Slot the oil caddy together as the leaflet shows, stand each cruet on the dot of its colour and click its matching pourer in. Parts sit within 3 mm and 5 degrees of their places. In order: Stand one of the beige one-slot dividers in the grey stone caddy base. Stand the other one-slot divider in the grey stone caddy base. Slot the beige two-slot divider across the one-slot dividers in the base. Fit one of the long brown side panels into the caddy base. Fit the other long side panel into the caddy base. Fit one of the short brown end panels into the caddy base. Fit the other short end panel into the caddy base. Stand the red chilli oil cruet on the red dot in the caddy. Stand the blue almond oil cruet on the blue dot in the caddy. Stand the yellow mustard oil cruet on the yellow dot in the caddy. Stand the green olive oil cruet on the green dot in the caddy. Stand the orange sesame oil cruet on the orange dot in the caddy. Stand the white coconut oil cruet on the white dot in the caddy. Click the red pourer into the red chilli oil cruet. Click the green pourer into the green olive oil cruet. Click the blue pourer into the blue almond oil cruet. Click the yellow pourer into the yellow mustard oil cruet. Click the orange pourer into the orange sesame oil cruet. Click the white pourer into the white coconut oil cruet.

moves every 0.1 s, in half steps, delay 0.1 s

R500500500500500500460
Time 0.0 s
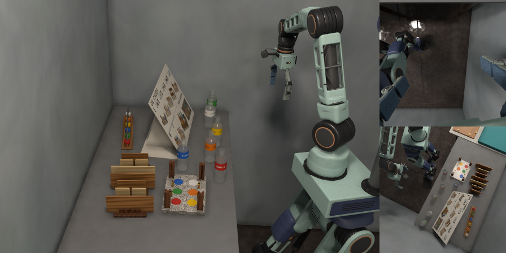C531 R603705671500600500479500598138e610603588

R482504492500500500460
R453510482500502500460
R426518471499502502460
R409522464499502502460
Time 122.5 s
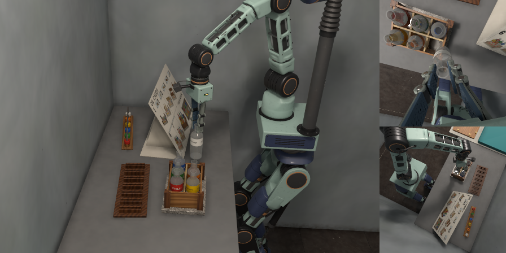C531 R514711603500600501451499587023e581601647

R491518470497490501500
R497514492
hold
hold
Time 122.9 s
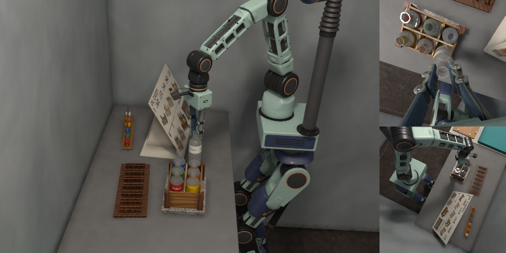C531 R513714598500600500446500584023e577603643

hold
R500500500
R500502500
R500516500
R501530498
R499540497
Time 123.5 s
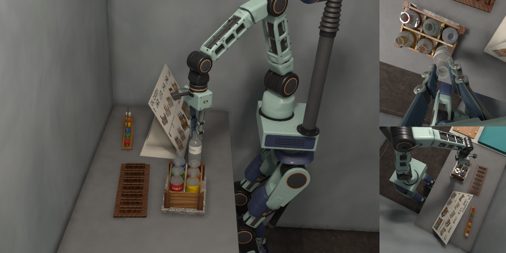C531 R513715598500600500446500584023e576603643

R500546500
R499556502
R499562502
R500556500
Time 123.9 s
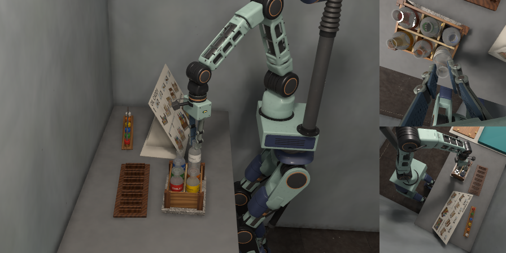C531 R513726598500600500446500584023e572605640

R500544500
R502530501
R502520501
R500508500
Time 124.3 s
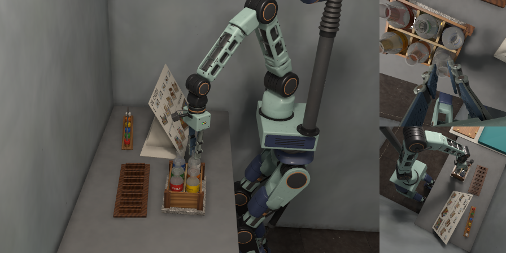C531 R513736598500600500446500584023e567608637

hold
hold
R500504500500500500523
hold
R500502500
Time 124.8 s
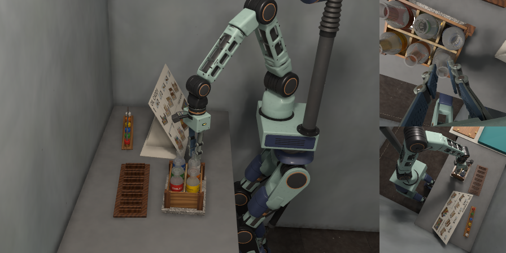C531 R513737598500600500446500584024e567608636

hold
hold
hold
R500484500
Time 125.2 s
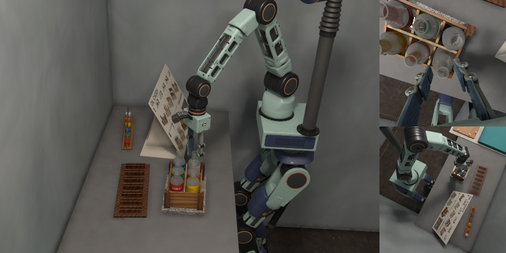C531 R513737598500600500446500584046e566608636

R500456500
R488442508500498500500
R465448520501494498500
R441464536501490498500
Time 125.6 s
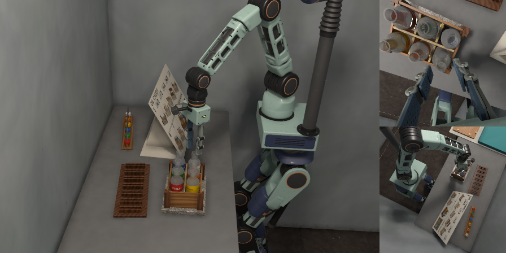C531 R511728599500600500445500583046e570606639

R423486548501490498500
R415500557501490498500
R414508559503490499500
R417510558503490499500
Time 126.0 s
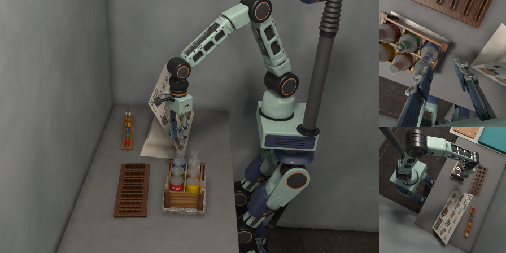C531 R494725610501600501438500579046e563609642

R415512557502490501500
R415512557500490500500
R417512558500490500500
R418512561502492501500
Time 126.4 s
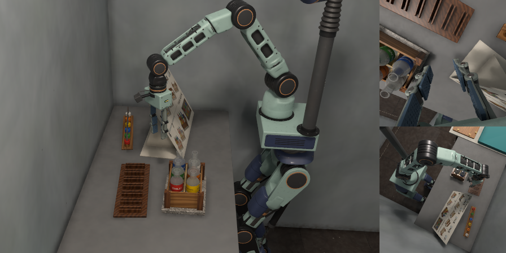C531 R476727623503600502432501574046e550615644

R418514561502492501500
R417516563502490501500
R421516564502490501500
R426518566499492502500
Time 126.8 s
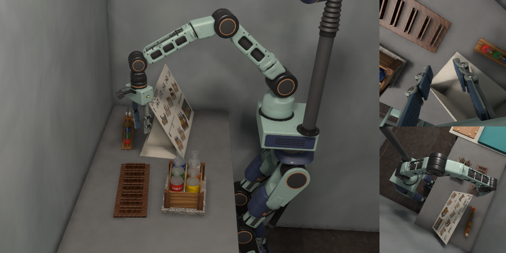C531 R458731637503600503427500569046e537626648

R429524570499492502500
R437532576502490501500
R447542578502490501500
R463550571502490501500
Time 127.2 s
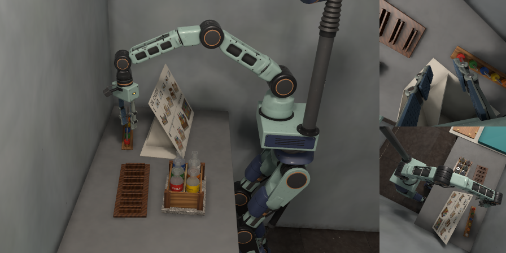C531 R443737653504600504423501563046e526639655

R482558558502490501500
R493556536
R500546520501496503500
R501528507
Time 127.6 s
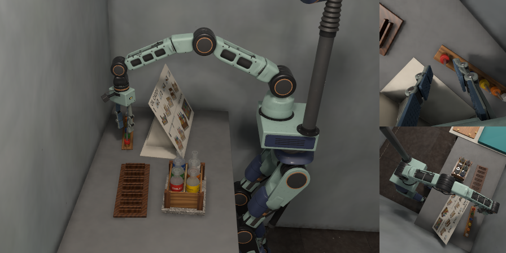C531 R440749664504600504419501559046e520649661

R500510500500500500500
R500502500
R500500500
hold
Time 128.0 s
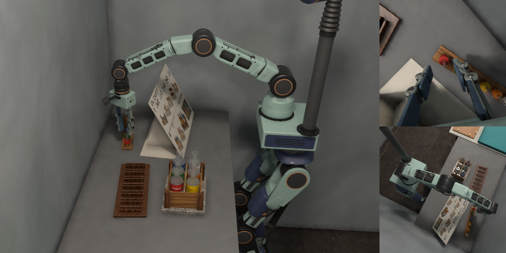C531 R440751664504600504419501558046e520650661

R501510503499500502500
R503532508496500505500
R503548512494500504500
R502554510494500504500e492514508
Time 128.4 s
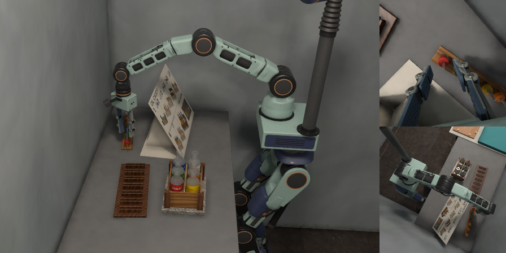C531 R440756666502600502419500558046e520650662

R501550503
R500538500
R500524500
hold
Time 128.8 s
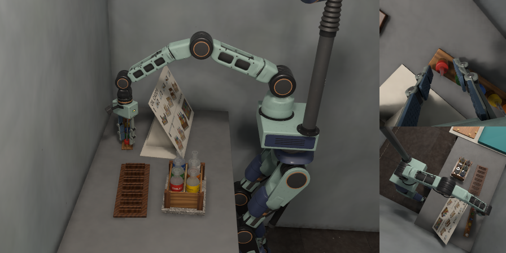C531 R440765666501600500419500558046e518653664

hold
hold
R500500500500500500460
R500500500500500500460
R500500500500500500460
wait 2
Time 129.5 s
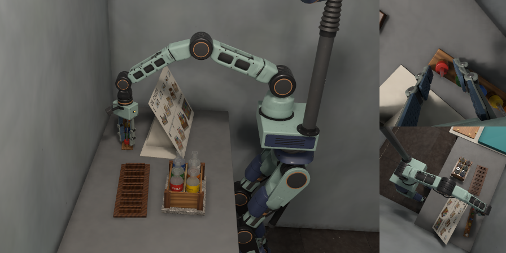C531 R441766667500600500419500558046e518654664

hold
R500500500500500500460
hold
hold
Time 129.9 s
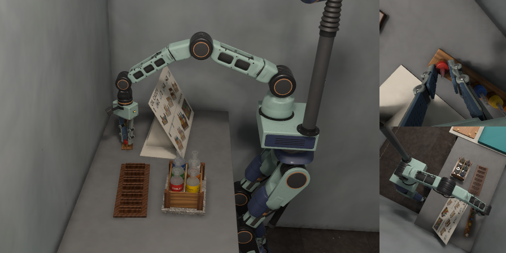C531 R441766666500600500419500558025e518654664

hold
hold
hold
R500478500
R497456497
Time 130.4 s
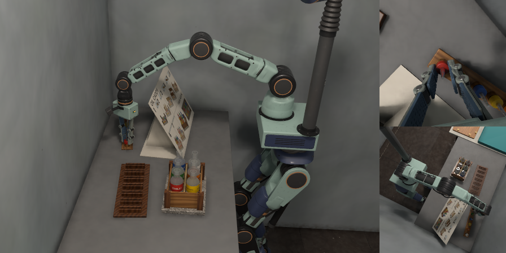C531 R441766667500600500419500558024e518654664

R486434481500506500500
R474424463500514500500
R477422447501516498500
R486426435501516498500
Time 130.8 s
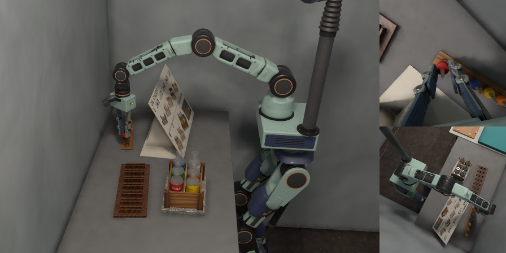C531 R438753662500600500422500562024e519650661

R503432425500518500500
R523438421500518500500
R541450419500516500500
R550460417500516500500
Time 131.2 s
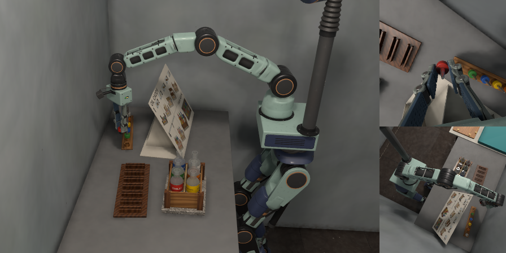C531 R438738647500600501431500572024e523644653

R557468418500516500500
R560474419499516497500
R562476420499516497500
R564478421501516498500
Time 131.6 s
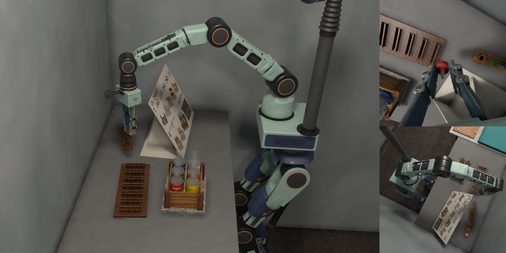C531 R450730628500600501440499580024e532632644

R565480419500516500500
R565480419498516499500
R562480420499516497500
R563480418501516498500
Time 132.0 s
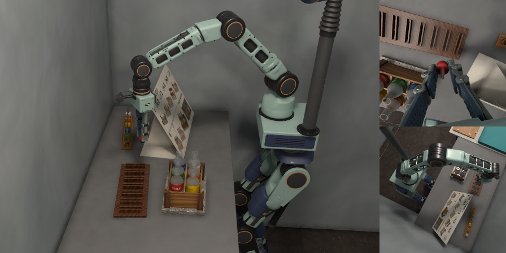C531 R464725611499600501451499587024e542624637

R566482417501516498500
R565480419500514500500
R564482421498516499500
R564486421498516499500
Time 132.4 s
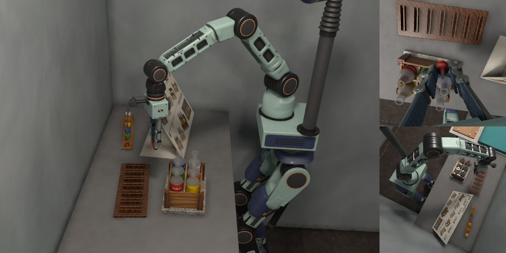C531 R478721592500600501462499592024e551619630

R563490418501516498500
R561496424501516498500
R547512440500516500500
R532522459498512499500
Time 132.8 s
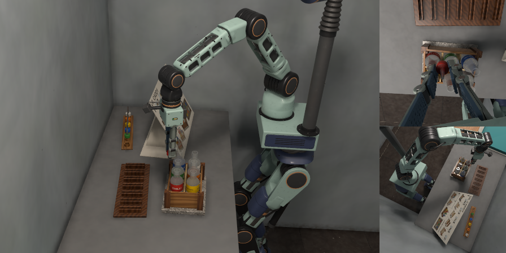C531 R492719575500600501474499596024e558618623

R515522480498506499500
R504514495
R499506502
hold
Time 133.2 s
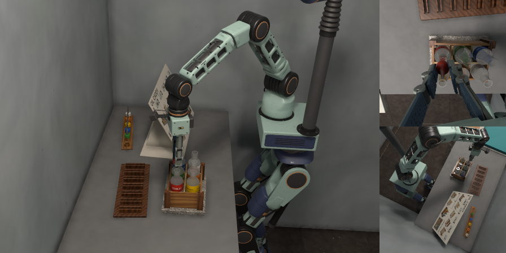C531 R496723569500600501479500598024e559619620

hold
hold
R502512501
R503526499
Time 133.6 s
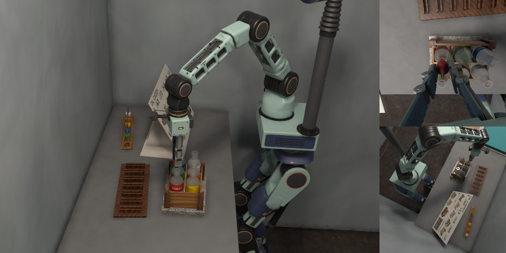C531 R496723569500600500479500598024e559619621

R501530498
R500528500
R500526500
R500524500
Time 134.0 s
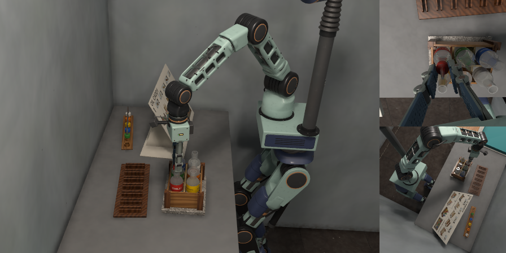C531 R496730569500600500479500598024e557621619

R500516500
R500514500
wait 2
R500496500
R500480500
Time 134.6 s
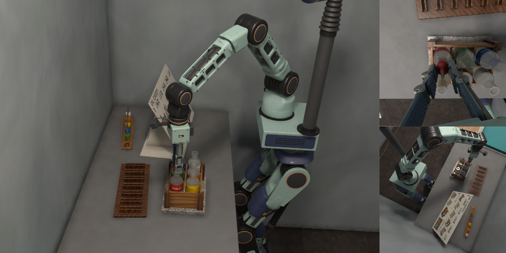C531 R497731569500600500479500598024e557621619

R500478500
R500488500
hold
hold
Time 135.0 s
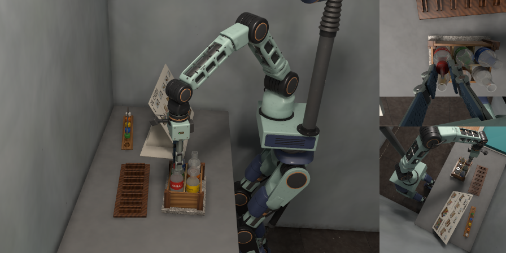C531 R497728569500600500479500598024e558620620

R498508499
R498516499
R498516499
R500508500
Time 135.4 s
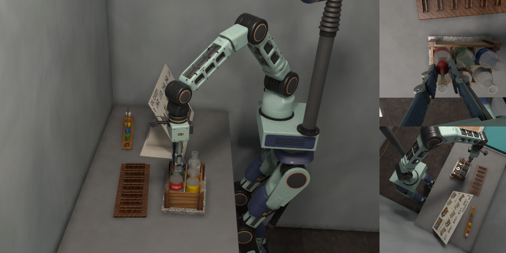C531 R496729569500600500479500598024e557621619

hold
R500502500
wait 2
R500500500500500500522
hold
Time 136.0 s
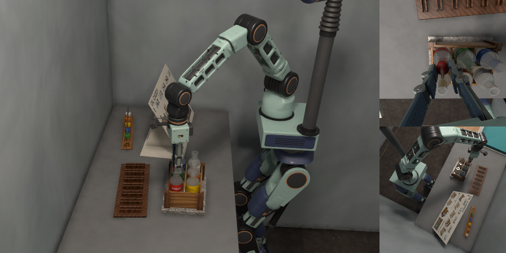C531 R496731569500600500479500598024e557621619

hold
hold
hold
hold
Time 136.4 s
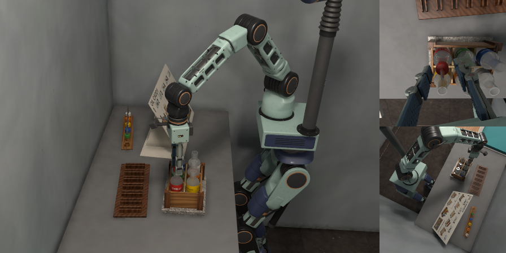C531 R496731569500600500479500598047e557621619

R500492500
R500476500
R500458500
R500446500
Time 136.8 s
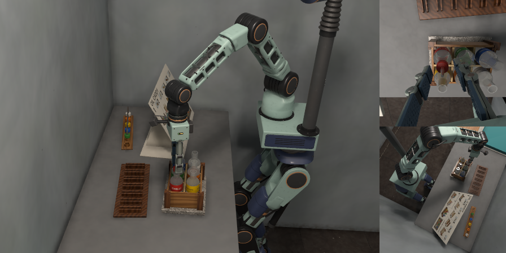C531 R496727569500600500479500598047e557620619

R490442509500506500500
R473446528500516500500
R457464549501524498500
R445486568501526498500e485502515
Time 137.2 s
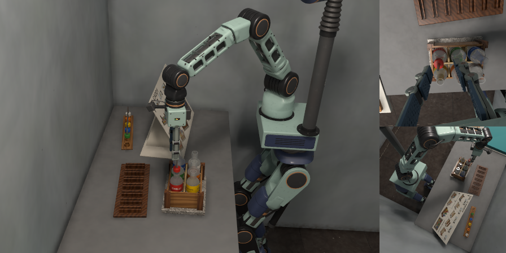C531 R492715573500600500487500599047e559617623

R440504579500526500500
R441514583500524500500
R441518588500524500500
R441520583500522500500
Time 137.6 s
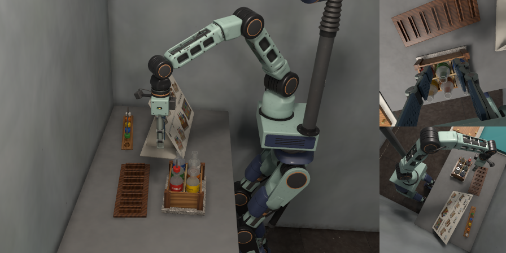C531 R480716591501600500506500600047e555618627

R443518584502522501500
R445520583502522501500
R443520584499524502500
R442520586499524502500
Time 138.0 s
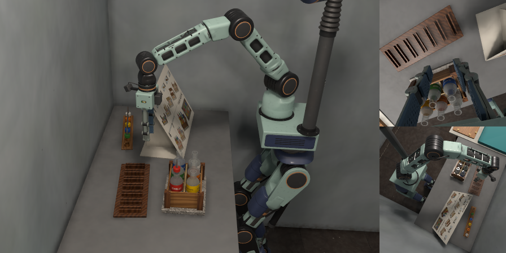C531 R467720610501600500524500597046e547621632

R444520585500522500500
R446522586502522501500
R450524587501522503500
R453524591499524502500
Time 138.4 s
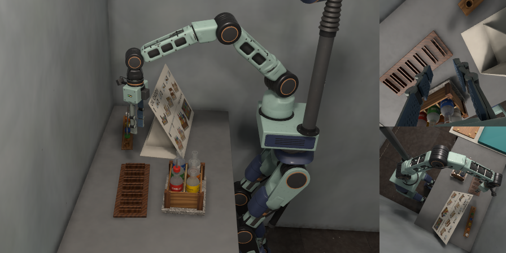C531 R455725629501600500540499591047e539627638

R459526591499524502500
R465530594502522501500
R470534591502522501500
R471536594499524502500
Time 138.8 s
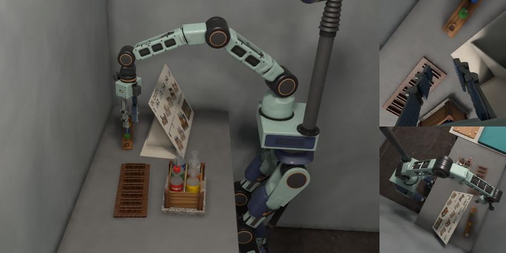C531 R446731649501600500556499583047e531634645

R475538596499524502500
R478542593502522501500
R481548581502522501500
R484554567499522502500
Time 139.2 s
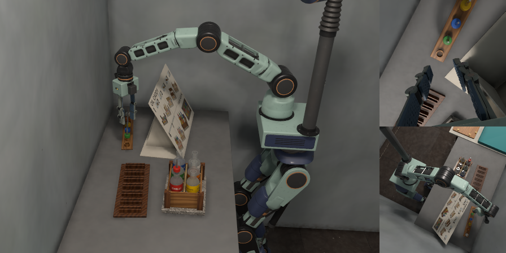C531 R441740670501600500570499572047e524642654

R490552548499518502500
R495544526502510501500
R499526508
R499510502
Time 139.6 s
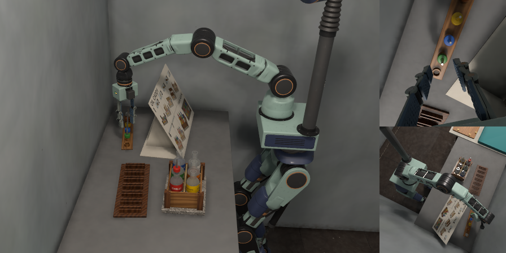C531 R439751679501600500577499564047e520650660

hold
hold
hold
R500522500
R498544499
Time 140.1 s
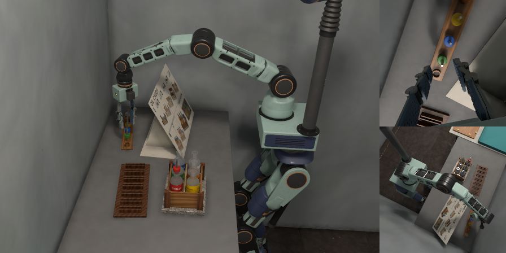C531 R439751679500600500577500564047e519650660

R498556499
R498552499
R500542500
R501532498
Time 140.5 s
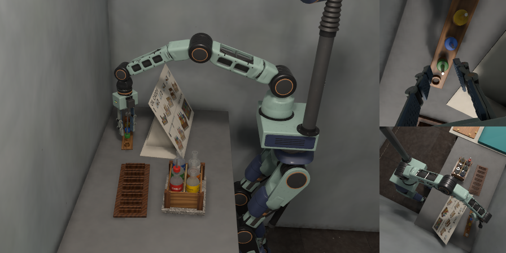C531 R439762679501600500577499564047e517656660

R501516498
R500504500
hold
hold
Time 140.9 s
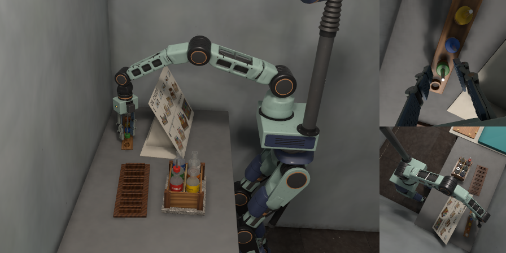C531 R439766679500600500577500564047e516658660

R500500500498500499460
R500500500498500499460
R500500500500500500460
R500500500500500500463
hold
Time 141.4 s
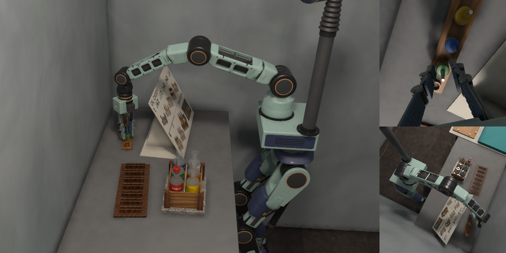C531 R439766679501600500577500564026e516658661

hold
hold
hold
hold
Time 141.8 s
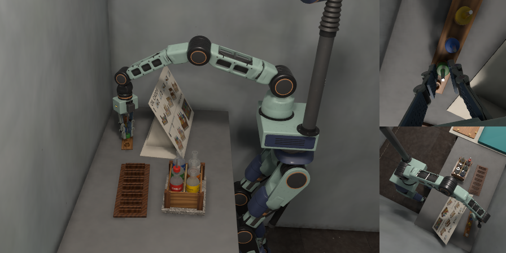C531 R439766679501600500577500564024e516658661

hold
R500480500
R500456496
R495436470500490500500
R490430441500480500500
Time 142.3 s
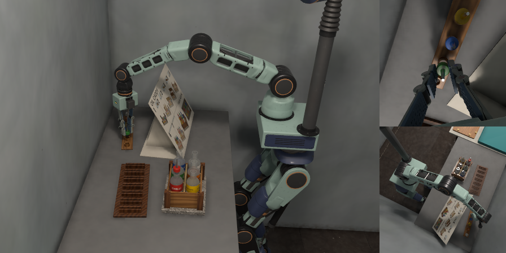C531 R439760678500600500577500564024e517655660

R490432422502476501500e512474457
R494440411501474498500e515480454
R508448405501474498500e519472456
R523454405500474500500e526460454
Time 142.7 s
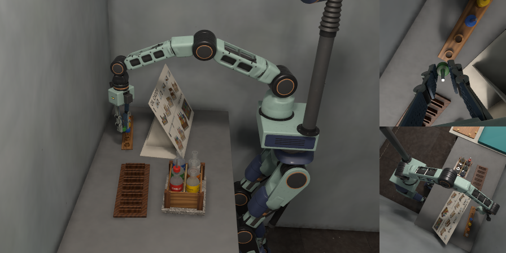C531 R437746660500600500563500578024e520649652

R541458409500474500500
R551462411498474499500
R558466414499476497500
R562468415499476497500
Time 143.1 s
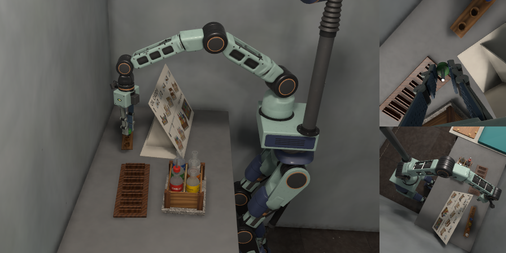C531 R446737640500600500547500588024e528638643

R568468416501474498500
R571470419501474498500
R572470422499476497500
R572470422498476499500
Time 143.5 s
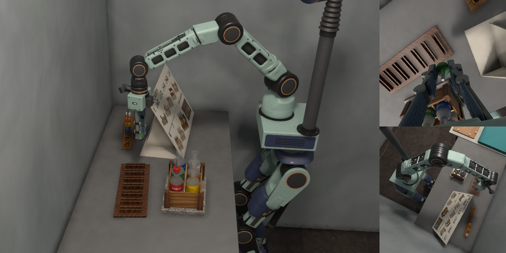C531 R462730622500600500529500596024e540627636

R573472425500474500500
R574472423501474498500
R571472424501476498500
R574474423499474497500
